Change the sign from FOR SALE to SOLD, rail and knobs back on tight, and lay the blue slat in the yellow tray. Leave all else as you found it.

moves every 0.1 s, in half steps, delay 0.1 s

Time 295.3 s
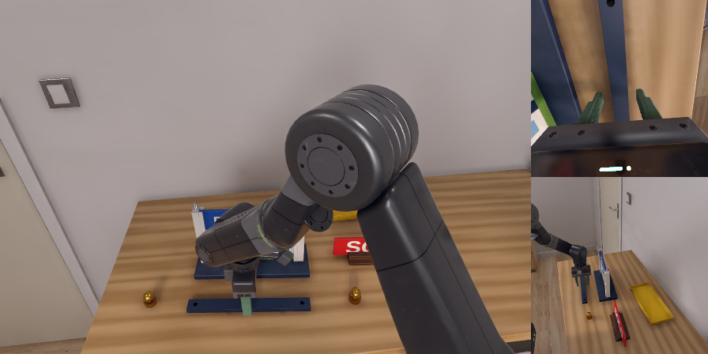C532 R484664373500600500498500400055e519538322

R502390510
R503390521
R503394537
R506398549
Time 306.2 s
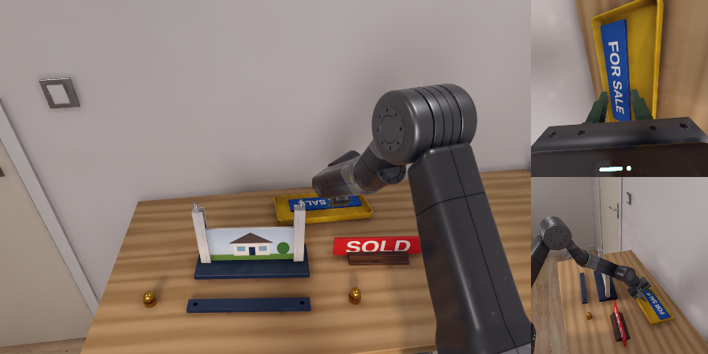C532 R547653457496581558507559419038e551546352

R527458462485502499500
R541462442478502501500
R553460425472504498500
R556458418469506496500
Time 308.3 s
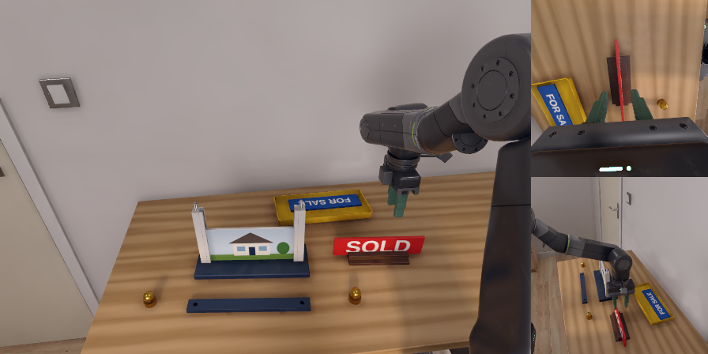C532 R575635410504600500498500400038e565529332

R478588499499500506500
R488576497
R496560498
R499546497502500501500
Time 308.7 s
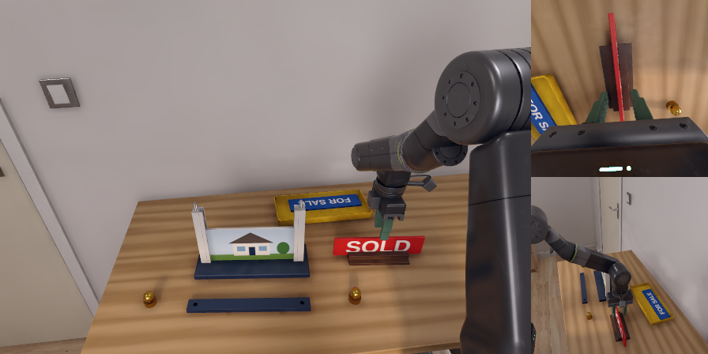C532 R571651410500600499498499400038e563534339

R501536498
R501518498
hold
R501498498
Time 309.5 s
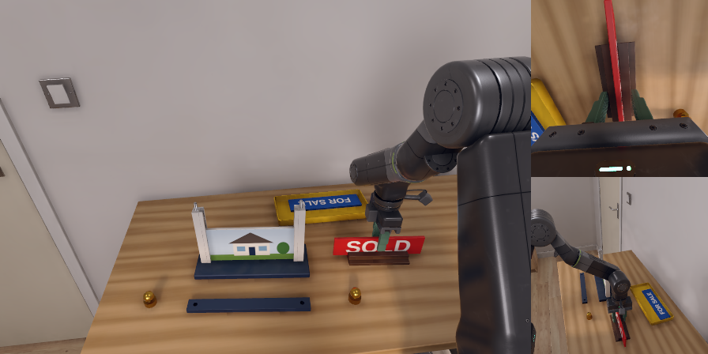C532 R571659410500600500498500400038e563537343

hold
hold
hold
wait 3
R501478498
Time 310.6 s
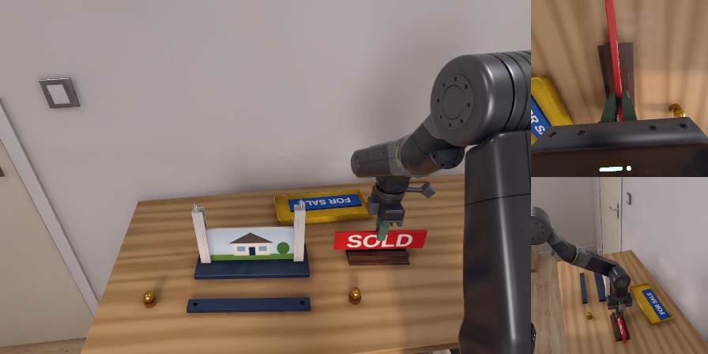C532 R571652410500600500498500400007e563534339

R500390500499500502500
R501386498
R497386496
R486388498501500503500
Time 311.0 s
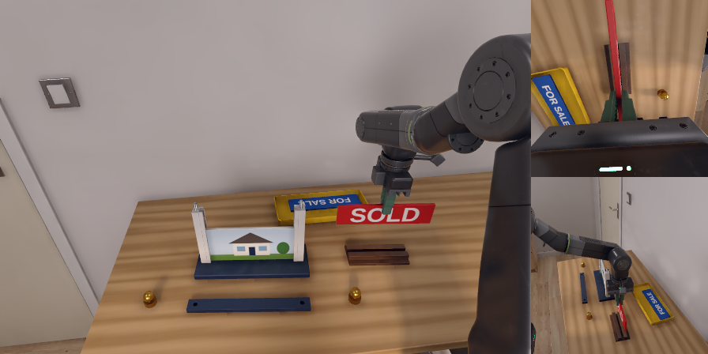C532 R571626410499600500498500400007e565526326

R472392498
R448404498
R425420496
R405446495499500502500
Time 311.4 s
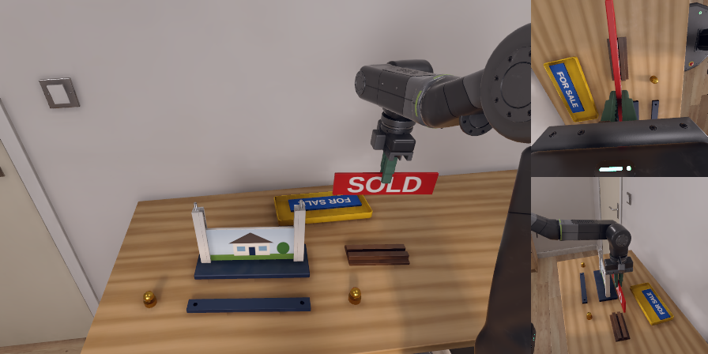C532 R565606410498600500498500400007e564523320

R394468494
R388486494
R386496493501500503500
R388502494
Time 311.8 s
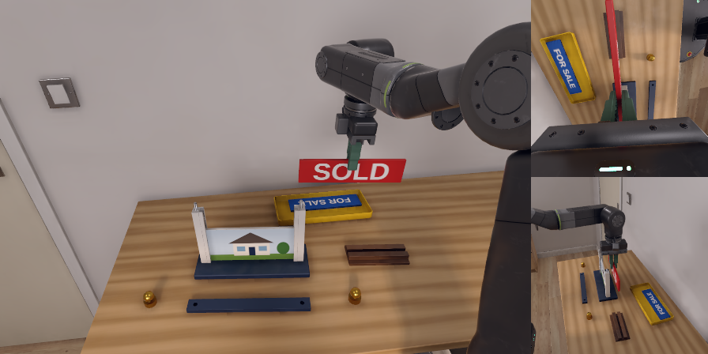C532 R543598409497600500498500400007e557524319

R388502494
R388502494
R388502494
R388502494500498504500
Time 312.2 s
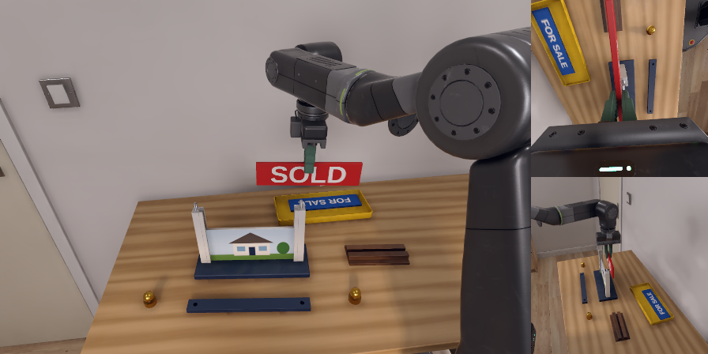C532 R518599408497600500497500400007e548526321

R388502494
R399502494
R412504494
R443514495
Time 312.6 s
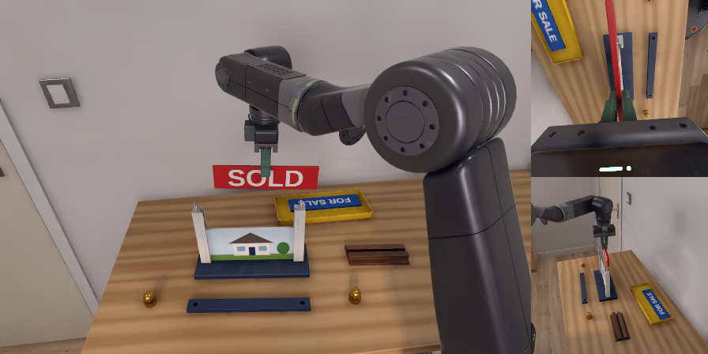C532 R494600407496600500498500400007e537531324

R473522496
R495516497
hold
R501498498
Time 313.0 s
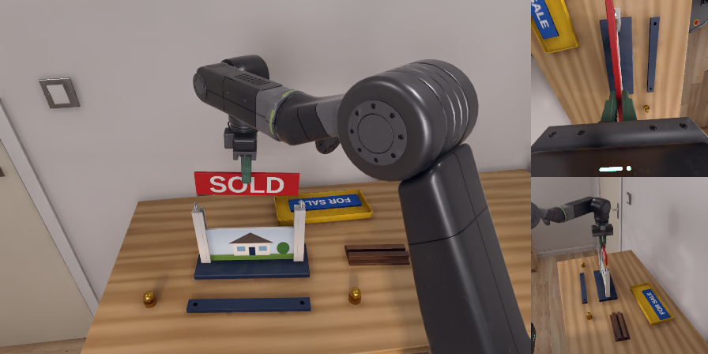C532 R486604407495600500498500400007e533533326

hold
R503500499
R504510497
R504522497
R502528496
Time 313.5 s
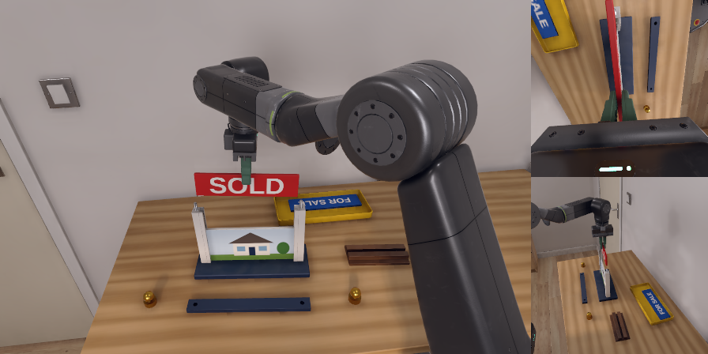C532 R486605407495600500498500400007e533534326

R504528497
R504526497
R504524497
R503518499
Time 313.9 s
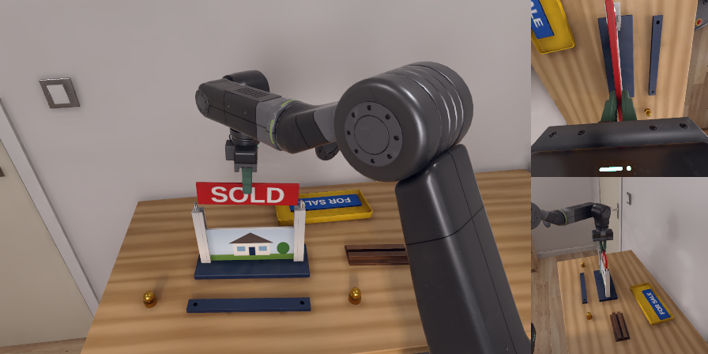C532 R486611407495600500498500400007e532534327

R505510498
R505506498
R504506497502502496500
R503508499501502494500
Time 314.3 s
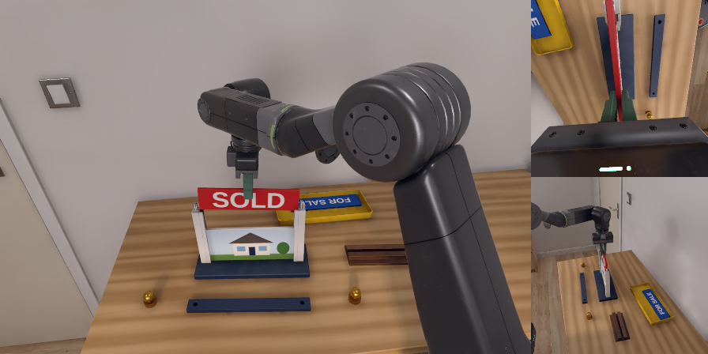C532 R486614407495600500498500400007e532534327

R501510498500500491500
hold
hold
hold
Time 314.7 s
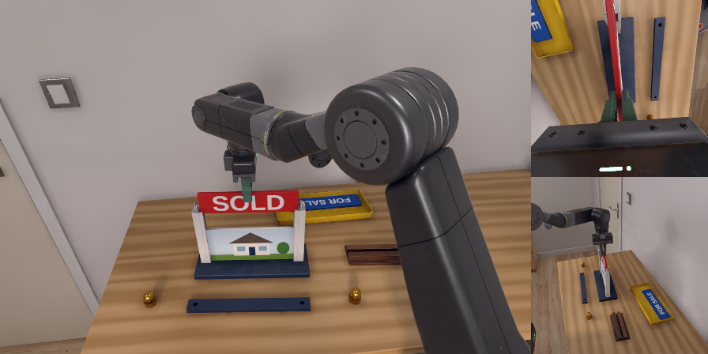C532 R486616407500600500498500400007e530536328

hold
R502510496
R501522498
R501532498
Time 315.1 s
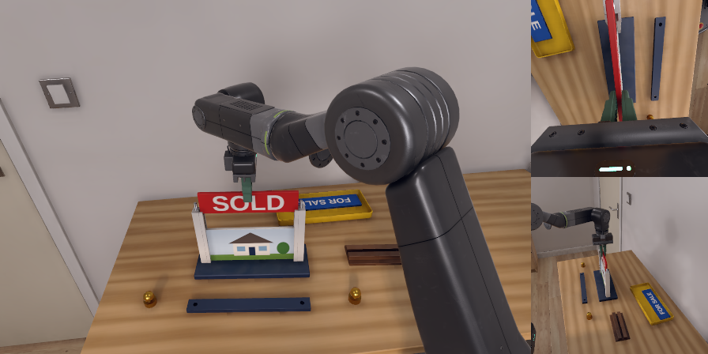C532 R486617407499600500498500400007e530536328

R501536498
R501536498
R501532498
R502524496
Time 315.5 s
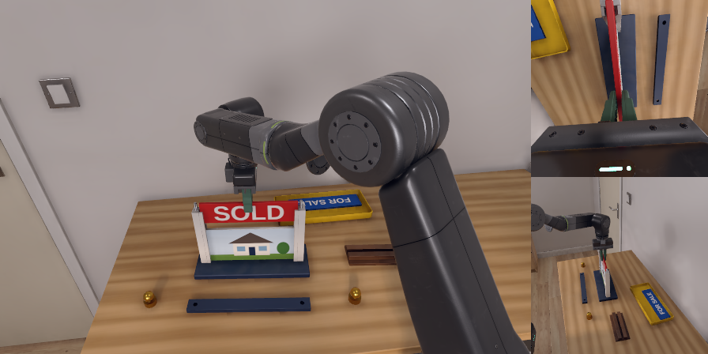C532 R486626407500600500498500400007e528538330

R504518497500500500531
R503508499
R503502499
hold
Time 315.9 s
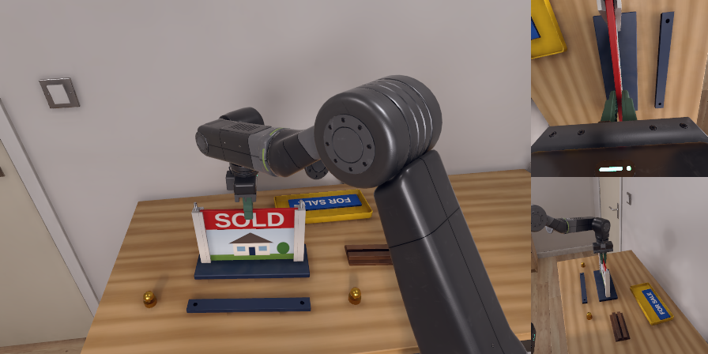C532 R486629407500600500498500400008e528538330

hold
hold
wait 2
R501480498
R502462496500500500517
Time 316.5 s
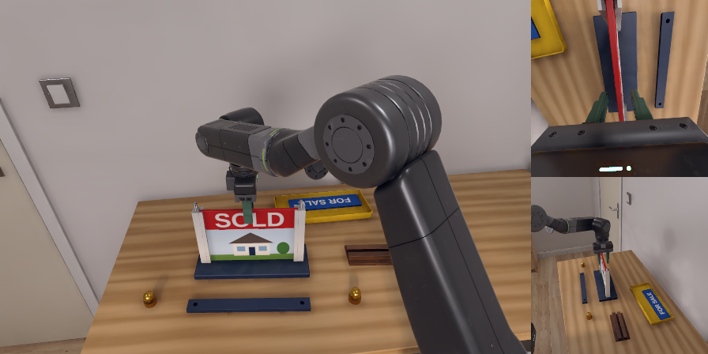C532 R486629407500600500498500400038e528538331

R503446493
R507444486499500497500
R512462466
R517486446500500496500
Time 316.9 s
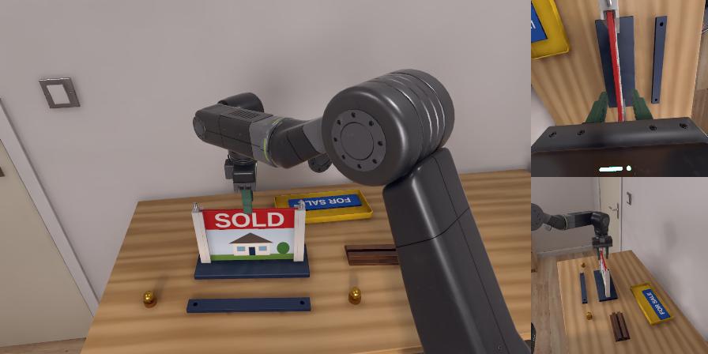C532 R486620406501600500498500400039e530536328

R524506425500500496500
R527520411500500496500
R529524405500500496500
R528526407500500496500
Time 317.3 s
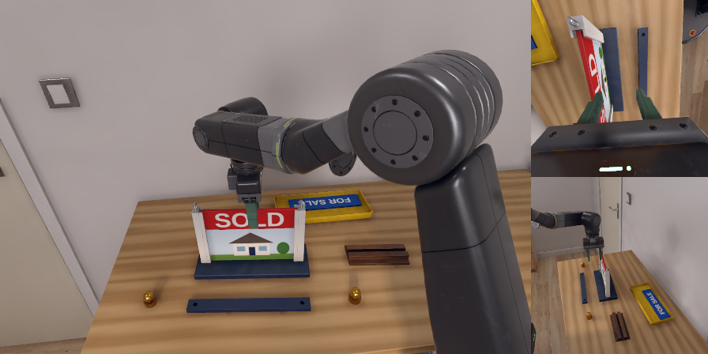C532 R490620391504600500498500400055e534529318

R524534421500500496500
R520542439500500496500
R512544466500500496500
R507536486499500497500
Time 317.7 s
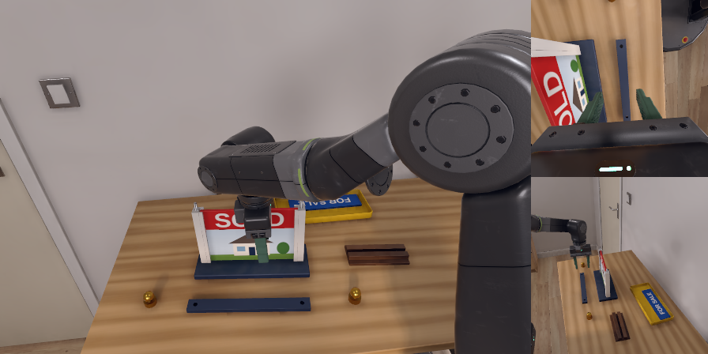C532 R495628374507600500498500400055e538524309

R502520496
R501506498
hold
hold
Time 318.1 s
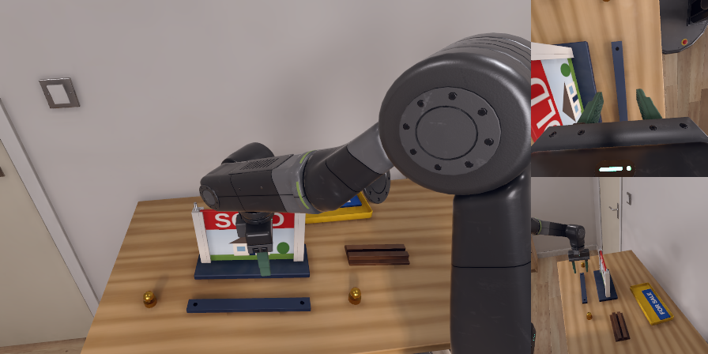C532 R496633373508600500498500400055e537525309

R496512500
R487530500500500504500
R474552499499500506500
R465566499501500507500
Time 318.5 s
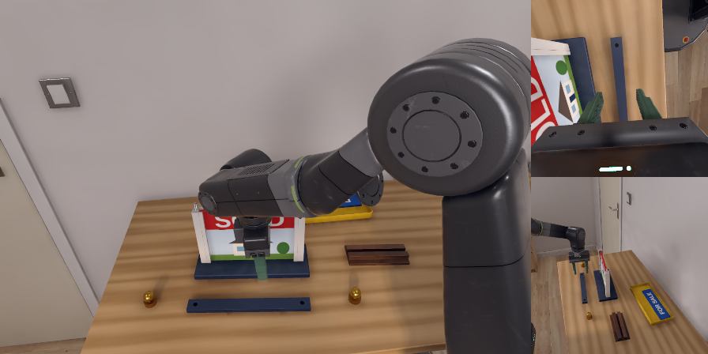C532 R493638373506600500498500400055e535526311

R462578500500500509500
R467584500500500509500
R478584501501500507500
R487578499
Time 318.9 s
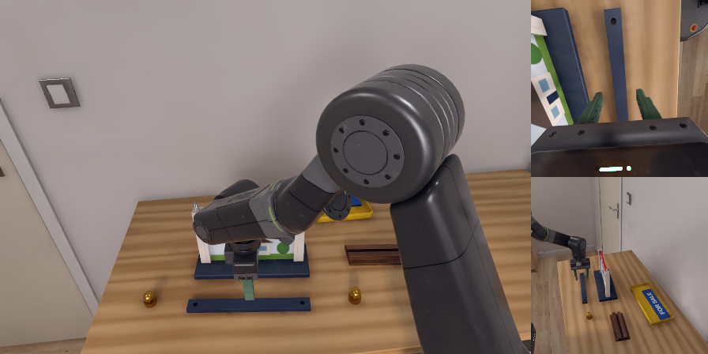C532 R486655373501600500498500400055e526532317

R495562497
R498546499
R501534498
R501528498
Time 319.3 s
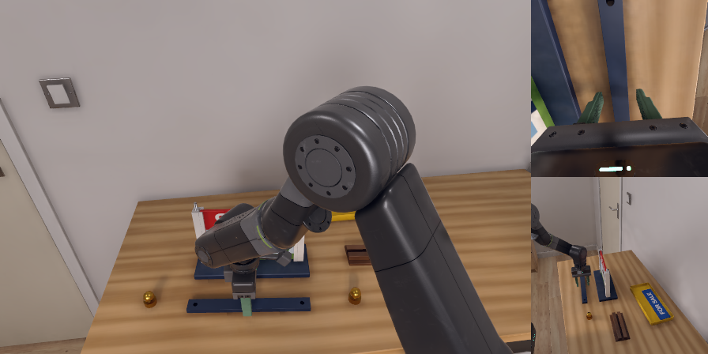C532 R484668373500600500498500400055e519539322

R501516498
hold
hold
R503498499499500502460
R503498499499500502460
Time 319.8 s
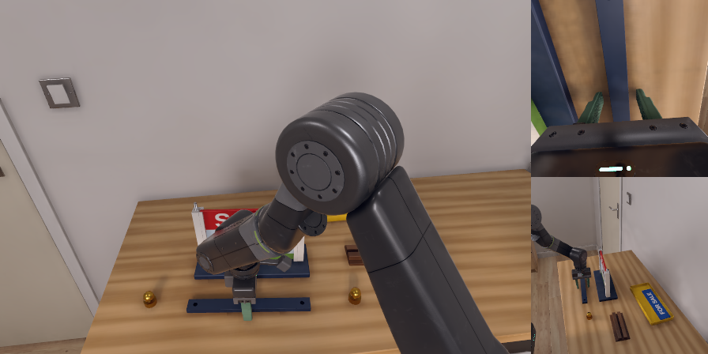C532 R484671373500600500498500400055e517541324

R503498499500500500460
R501498498500500500460
R501498498500500500470
hold
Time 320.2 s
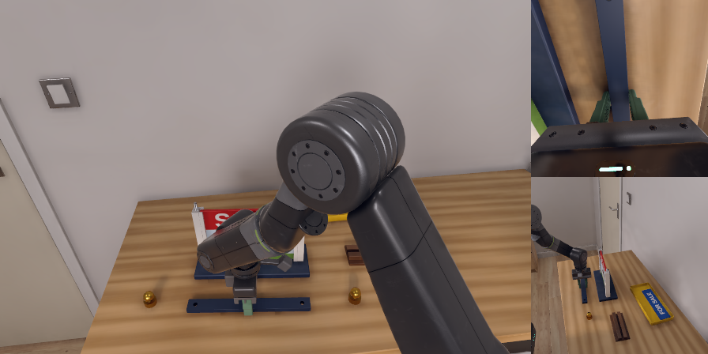C532 R484671373500600500498500400029e517541324

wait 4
R503480499
R503458499
R503430499
R502410501
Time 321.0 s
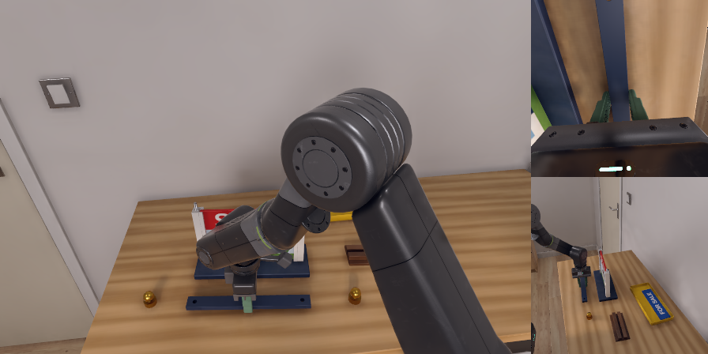C532 R484667373500600500498500400029e519539322

R500398509
R502396519
R504400529
R504402539
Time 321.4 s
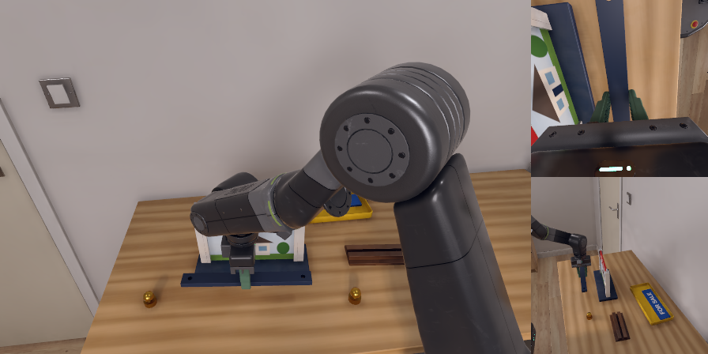C532 R484647375500600500498500400029e528531316

R503408550
R505414560
R506420567
R506424571
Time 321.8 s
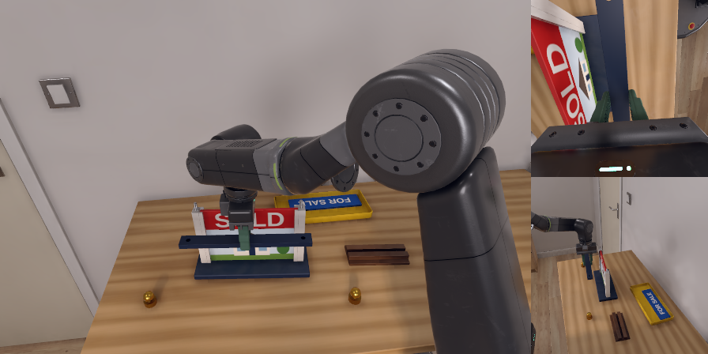C532 R485625388500600500498500400029e533530318

R504430571
R504438566
R506458554
R506482538
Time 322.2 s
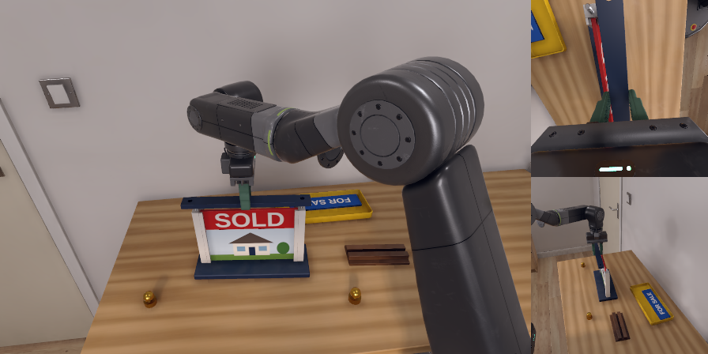C532 R485612401500600499498499400029e532533323

R503510521
R502524510
R502520501
hold
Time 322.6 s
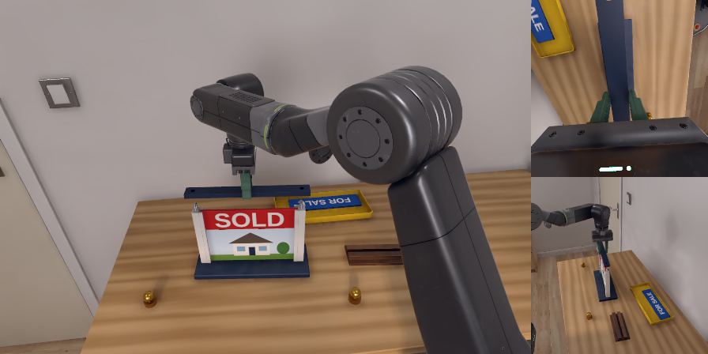C532 R486614407500600500498500400029e530536328

hold
hold
R501506498
R501516498500498500500
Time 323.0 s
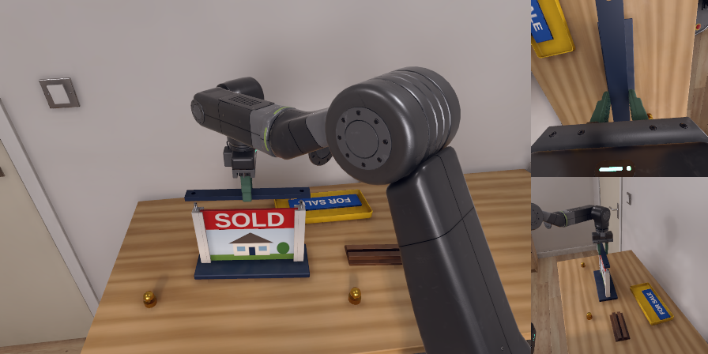C532 R486614407500600500498500400029e530536328

R501520498
R501516498
R504514497
R504512497
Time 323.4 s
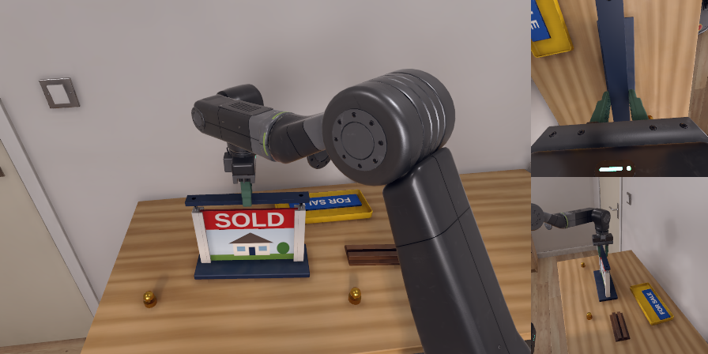C532 R486618407500600500499500400029e530536328

R503506499502500501500
R501500498
hold
hold
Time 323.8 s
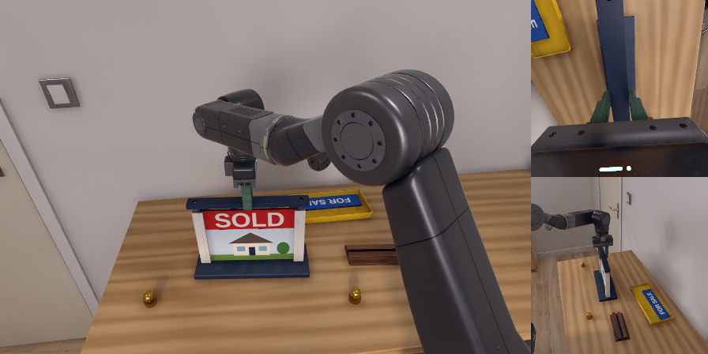C532 R486620407500600500499500400029e530536329

R503504499
R504512497
R504516497
R501514498500500500526
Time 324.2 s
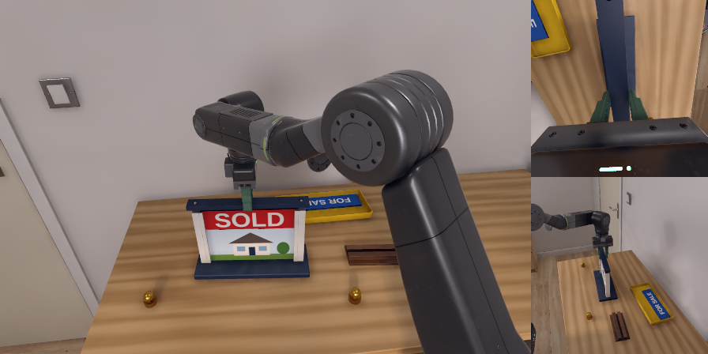C532 R486621407500600500499500400029e529537329

R501508498
hold
hold
hold
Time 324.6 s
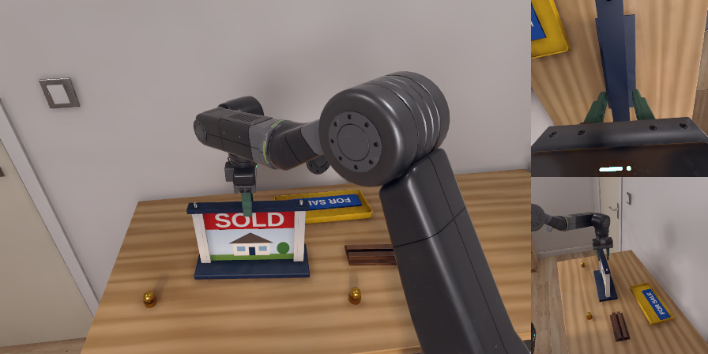C532 R486623407500600500499500400052e529537329

hold
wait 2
R503476499
R501454498
R491436491500498500500
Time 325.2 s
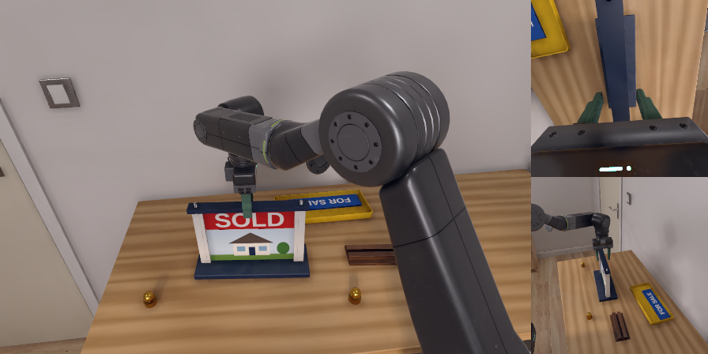C532 R486622407500600500499500400055e529537329

R476434484500496500500
R450454474500494500500
R428486464500494500500
R412510456500496500500
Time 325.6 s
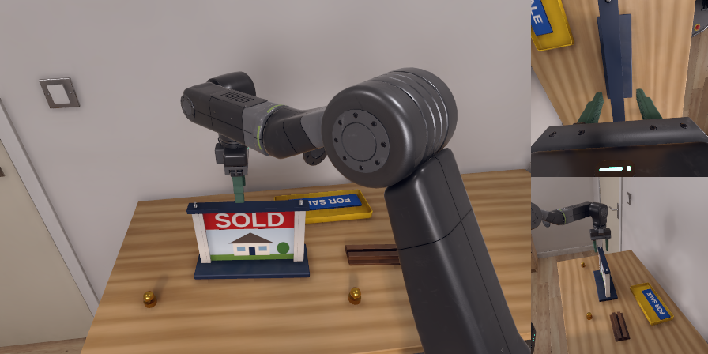C532 R480610404500600500501500400055e528536326

R407520454500496500500
R406524451500496500500
R406524451500494500500
R404524450499494502500
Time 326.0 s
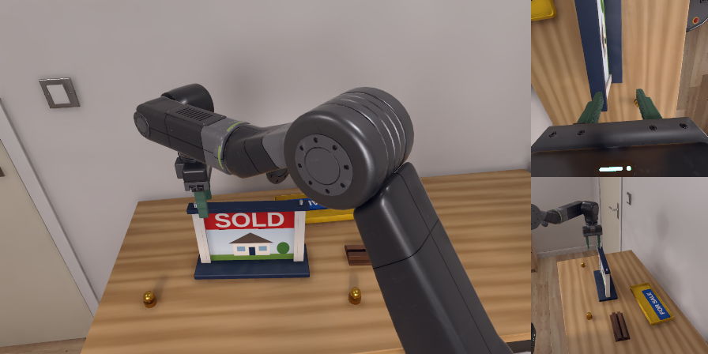C532 R458615394501600500505500400055e515542323

R403528452499496502500
R409534455501496503500
R414544457502494501500
R426562461500494500500
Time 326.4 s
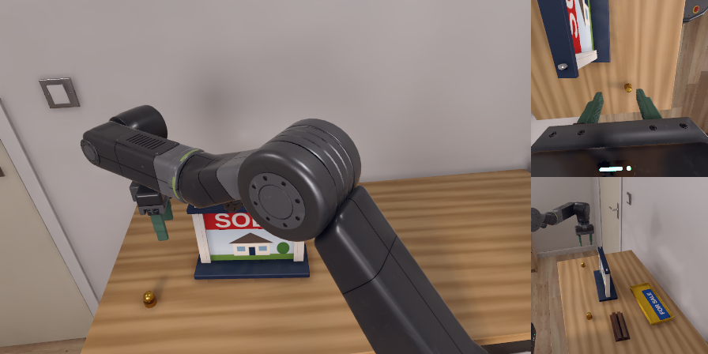C532 R439620385500600500508500400055e506548322

R438580468500494500500
R457590478499494502500
R476590486
R492572494499496502500
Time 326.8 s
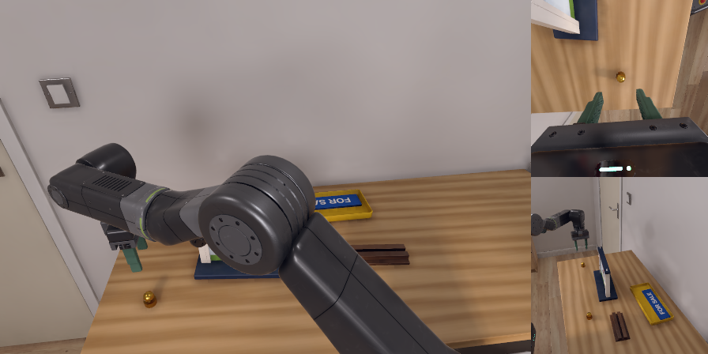C532 R425637378501600500513500401055e495558321

R499550497
R503524499
R503506499502500501500
hold
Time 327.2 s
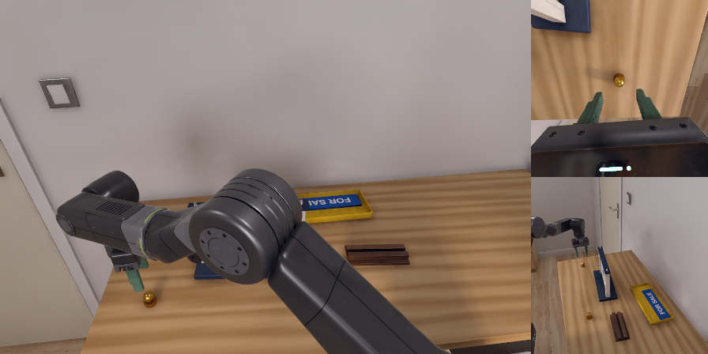C532 R424649378500600499514499401055e493562322

hold
hold
hold
R501516498
R501536498
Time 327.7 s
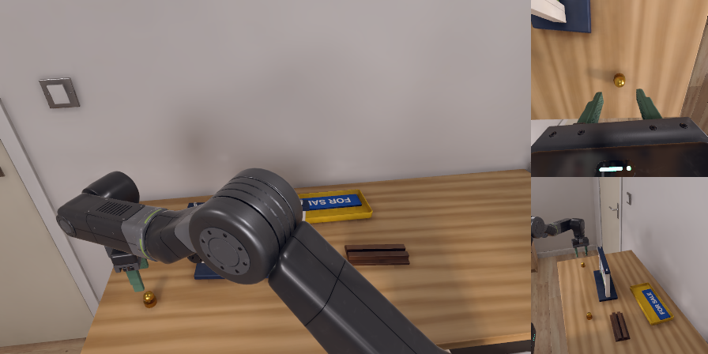C532 R424649378500600500514500401055e493562321

R504558497
R503566499
R503564499
R503554499
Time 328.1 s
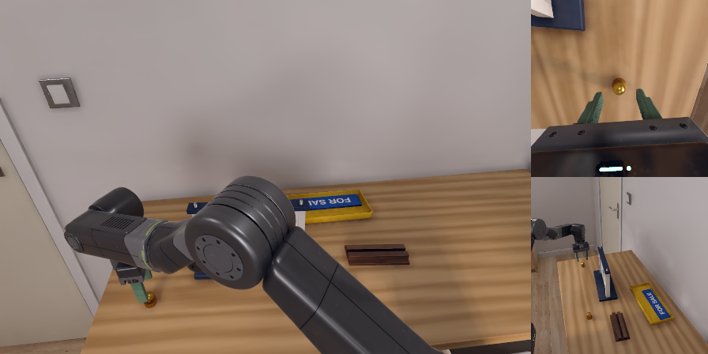C532 R424660378500600500514500401055e490566323

R503540499500500500500
R501530498
R501516498
hold
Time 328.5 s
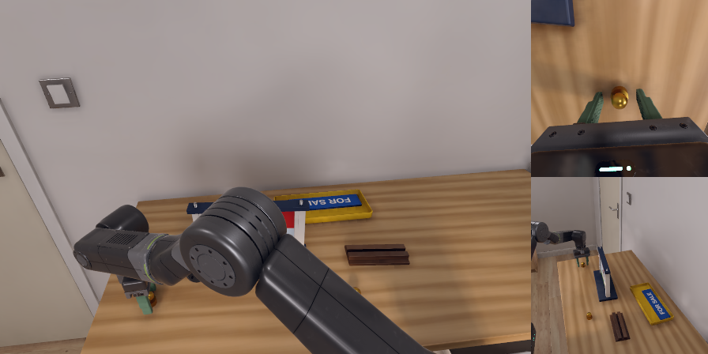C532 R424670378500600500514500401055e488570324

hold
R503498499500500500460
R501498498500500500460
R501498498500500500460
R501498498500500500460
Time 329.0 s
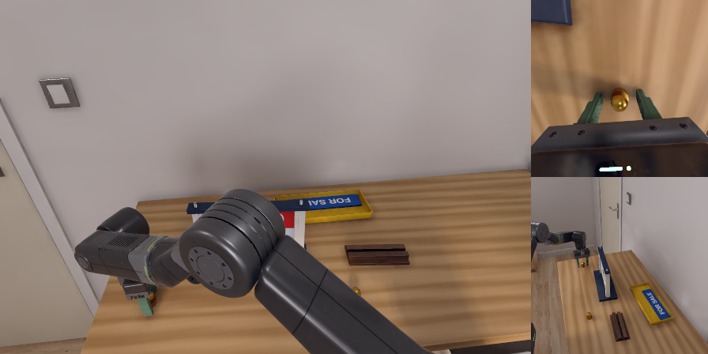C532 R424671378500600500514500401051e488571324

R503498499500500500470
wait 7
R503498499
hold
hold
R503478499
